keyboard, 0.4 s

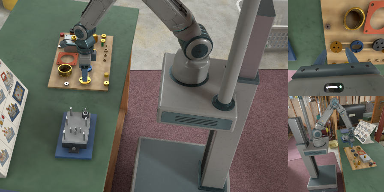R -151 1227 1437, 0 100 0, -6 0 100, 62. Base. Camera 1286, 5 68 73, 100 -8 0

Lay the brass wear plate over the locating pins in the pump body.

> a1 f25
